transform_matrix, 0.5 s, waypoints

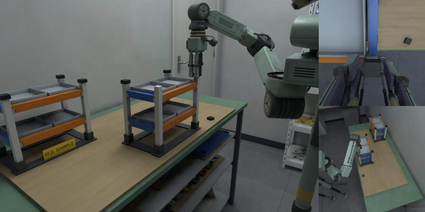R 576 8 286, -1 1 -100, -1 -100 -1, 41. Base. Camera 109 910 461, 57 -76 -31, -80 -60 -1
matrix: 1.000 -0.010 -0.013 0.576 -0.010 -1.000 0.007 0.008 -0.013 -0.007 -1.000 0.286; gripper: 0.041
base: 0.000 0.000 0.000

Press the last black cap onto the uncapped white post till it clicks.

matrix: 1.000 -0.011 -0.009 0.588 -0.011 -1.000 0.006 -0.020 -0.009 -0.006 -1.000 0.325; gripper: 0.057
